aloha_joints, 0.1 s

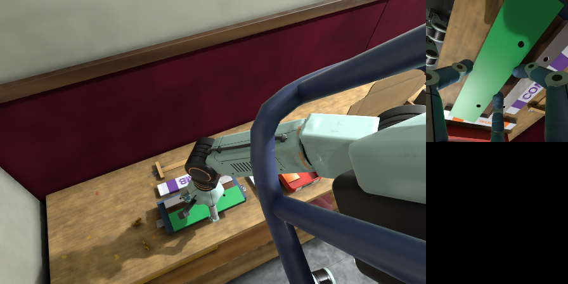R joints -43 13 106 -15 47 45, 352 306 71, 11 3 -99, 99 10 12, 56, tips 0 -45 145, 27 17 143, -26 17 143. Torso joints 164. Base. Camera 2 374 783, 61 -18 -77, -31 -95 -3
[-0.744, 0.229, 1.859, -0.256, 0.821, 0.788, 0.40, 0.000, -0.045, 0.145, 0.027, 0.017, 0.143, -0.026, 0.017, 0.143, 0.164, 0.000, 0.000, 0.000]

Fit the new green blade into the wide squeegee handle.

[-0.742, 0.238, 1.865, -0.260, 0.803, 0.792, 0.29, 0.000, -0.028, 0.141, 0.028, 0.008, 0.142, -0.026, 0.007, 0.141, 0.164, 0.000, 0.000, 0.000]
